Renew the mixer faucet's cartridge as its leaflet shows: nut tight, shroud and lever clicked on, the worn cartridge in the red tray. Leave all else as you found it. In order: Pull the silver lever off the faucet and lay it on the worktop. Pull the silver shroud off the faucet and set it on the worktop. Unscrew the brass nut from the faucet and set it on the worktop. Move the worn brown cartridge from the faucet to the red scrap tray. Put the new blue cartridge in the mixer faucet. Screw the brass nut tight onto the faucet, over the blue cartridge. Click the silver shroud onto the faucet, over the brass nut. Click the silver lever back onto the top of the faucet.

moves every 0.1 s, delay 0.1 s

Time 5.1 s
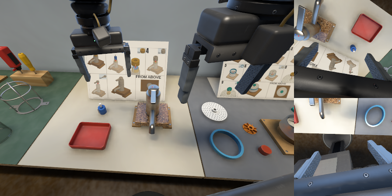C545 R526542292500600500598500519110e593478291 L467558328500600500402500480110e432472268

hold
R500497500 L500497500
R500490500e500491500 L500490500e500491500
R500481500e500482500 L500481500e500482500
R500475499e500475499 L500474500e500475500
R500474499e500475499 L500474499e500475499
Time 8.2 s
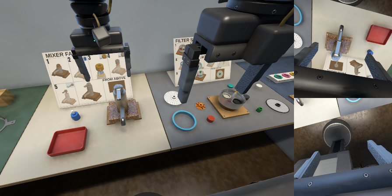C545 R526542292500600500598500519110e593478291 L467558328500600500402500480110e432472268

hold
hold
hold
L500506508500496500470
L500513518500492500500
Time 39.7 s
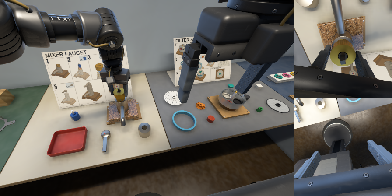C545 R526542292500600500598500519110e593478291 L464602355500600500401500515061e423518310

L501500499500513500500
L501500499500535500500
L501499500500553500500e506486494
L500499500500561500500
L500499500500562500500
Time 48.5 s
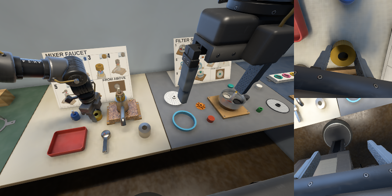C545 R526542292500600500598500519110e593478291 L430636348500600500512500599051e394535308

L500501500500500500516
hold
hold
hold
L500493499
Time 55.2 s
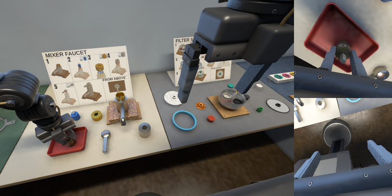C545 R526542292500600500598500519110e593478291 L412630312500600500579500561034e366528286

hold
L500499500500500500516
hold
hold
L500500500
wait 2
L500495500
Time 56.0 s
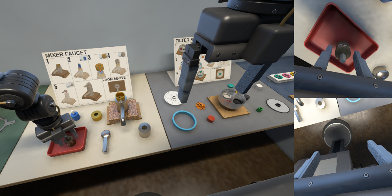C545 R526542292500600500598500519110e593478291 L412629312500600500579500561050e366528286

L500485500
L500474500500500500509
L500467502e502475489
L498467511
L494474525500501500500
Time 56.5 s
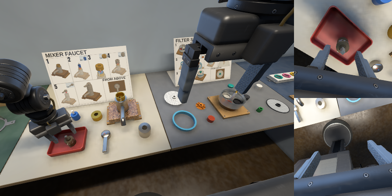C545 R526542292500600500598500519110e593478291 L411618313500600500579500561059e366520283

L491483540500502500500
L489491549500503500500
L488496552500503500500
L488498552500503501500e522501521
L489499546501503501500e522502520
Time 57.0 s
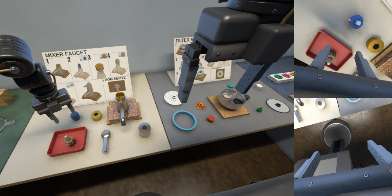C545 R526542292500600500598500519110e593478291 L407613332501600500581500558059e371519286

L491500537e517505517
L494501525501501500500e509508511
hold
hold
hold
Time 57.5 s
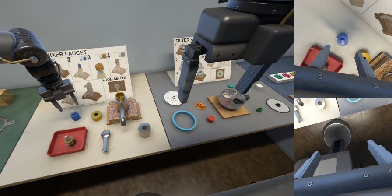C545 R526542292500600500598500519110e593478291 L404613346500600500583500556059e378521294

L500499500
hold
L500502500
L499510500
L497520500500501500500
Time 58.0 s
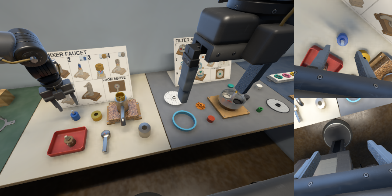C545 R526542292500600500598500519110e593478291 L404614346500600500583500556059e378522294

L496531501
L496537501500501500500e494529507
L497535501e495529507
L499527500e496524505
L500515500
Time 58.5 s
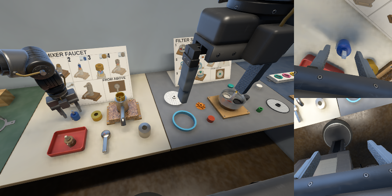C545 R526542292500600500598500519110e593478291 L402628346500600500583500555059e377531296

hold
hold
hold
hold
L500500500500500500473
hold
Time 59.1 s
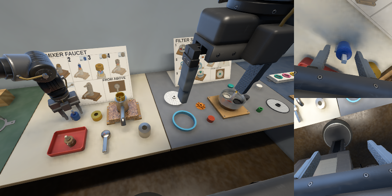C545 R526542292500600500598500519110e593478291 L402631346500600500583500555059e376535297

hold
hold
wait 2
L500494500500500500492
L501484500500498500500
L507471501500494500500
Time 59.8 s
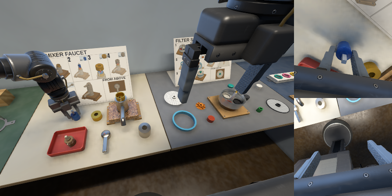C545 R526542292500600500598500519110e593478291 L402631346500600500583500555038e376534297

L517461502500489500500
L528457504500483500500
L536458505499479500500
L541462505499476500500e529474508
L544465506499474500500e534472508
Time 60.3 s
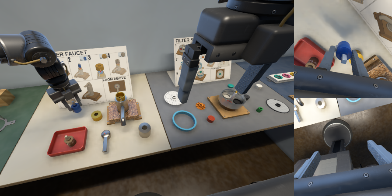C545 R526542292500600500598500519110e593478291 L411614348500600500570500571038e381525298

L546467506500472500500e537471507
L548469506500471500500e539475507
L548470506500471500500e540477506
L548472506500472500500e542479505
L549474507500473499500e543484506
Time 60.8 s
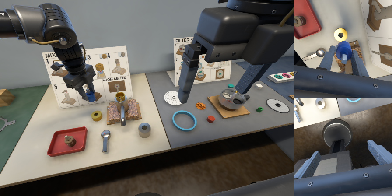C545 R526542292500600500598500519110e593478291 L433598350500600500531500595038e399513301

L551477507500474499500e546485504
L551483507500476500500e546491505
L550490507500479500500e545498507
L541502505500484500500
L526515503500489500500
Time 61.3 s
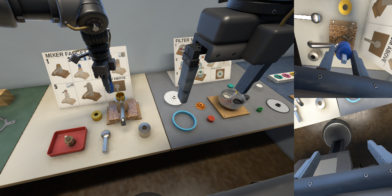C545 R526542292500600500598500519110e593478291 L457588354500600500491500600038e420507304

L510518502500494500500
L502511501
hold
hold
hold
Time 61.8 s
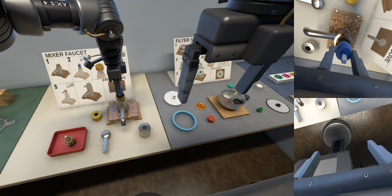C545 R526542292500600500598500519110e593478291 L464593355500600500480500598038e426512307

L500505500
L500511500
L500515500
L500515500
L500515500
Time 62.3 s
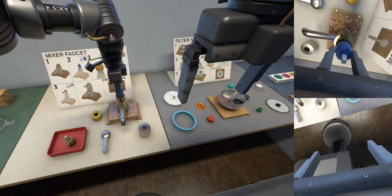C545 R526542292500600500598500519110e593478291 L464597355500600500480500598038e425514308

L500514500
L500510500
hold
hold
hold
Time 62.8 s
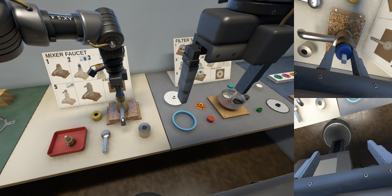C545 R526542292500600500598500519110e593478291 L464602355500600500480500598038e424517309

hold
L500501500
L500500500501500500513
hold
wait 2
L500497500
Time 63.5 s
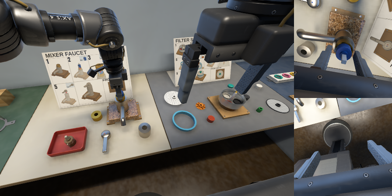C545 R526542292500600500598500519110e593478291 L464602355500600500480500598051e424517309

L500489500
L499478500500500500526
L498470499
L495470498500499500500e502477488
L484486496500497500500e491482489
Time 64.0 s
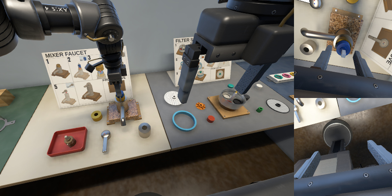C545 R526542292500600500598500519110e593478291 L464593354500600500480500598058e425510306

L472506494500495500500e476494494
L462524493499491500500e463509499
L458533493500489499500e458517502
L457538493500487500500e457522502
L459538492500487500500e458527502
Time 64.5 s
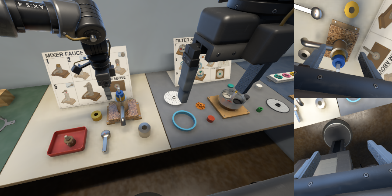C545 R526542292500600500598500519110e593478291 L451598352500600500470500595077e413511305

L461537492500488500500e462528501
L464536492500489500500e466525498
L469531493500492500500
L476524495500495500500
L487513497
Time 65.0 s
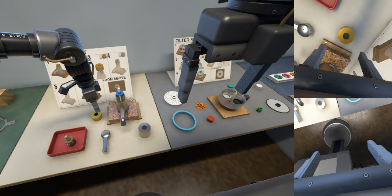C545 R526542292500600500598500519110e593478291 L432616348500600500452500588077e394524304

L495505499500499500500
hold
hold
hold
L500509500
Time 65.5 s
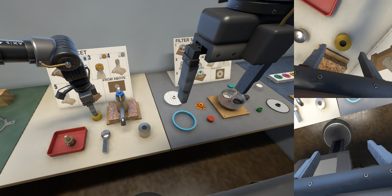C545 R526542292500600500598500519110e593478291 L429619348500600500450500587077e392525304

L500519500
L500532500
L500537500
L500535500
L500527500
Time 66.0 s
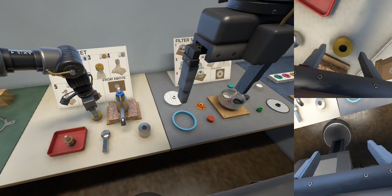C545 R526542292500600500598500519110e593478291 L430629348500600500451500587077e392532306

L500515500
hold
hold
hold
L500499500500500500464
hold
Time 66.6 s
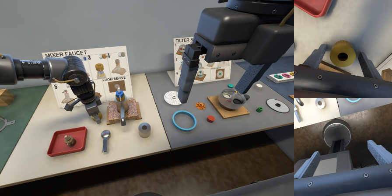C545 R526542292500600500598500519110e593478291 L429636348500600500451500587077e393538308

hold
hold
hold
hold
L501494500
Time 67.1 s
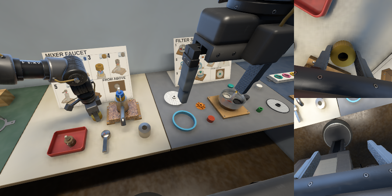C545 R526542292500600500598500519110e593478291 L429636348500600500451500587051e393538308

L501484500500499500500e502487498
L501469500500497500500e502477495
L503455500500494500500e502469492
L506447500500491500500
L509444501500489500500
